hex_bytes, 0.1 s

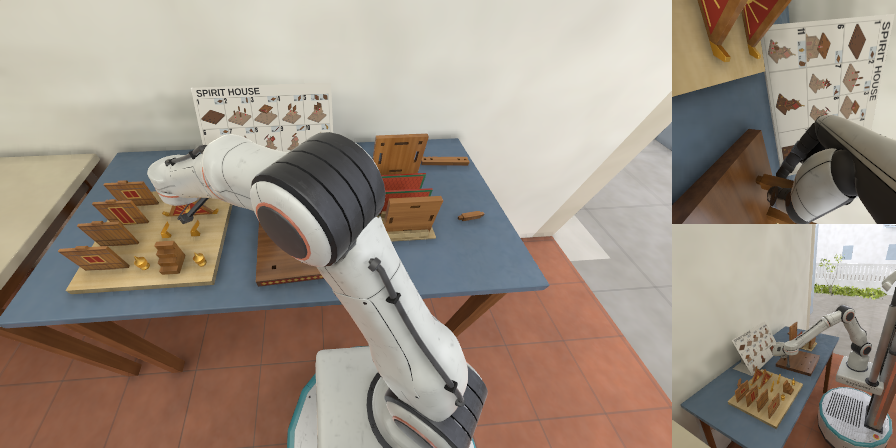R -165 557 561, 73 67 11, -20 5 98, 4, tips 24 47 177, 22 82 178, 10 64 89, -14 61 79, -31 59 72. Base. Head -4 51. Camera 615, 0 78 63, 100 0 0

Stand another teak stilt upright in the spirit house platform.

813801811800800800FFF800800800800800800800800800800800800800800800800800800800800
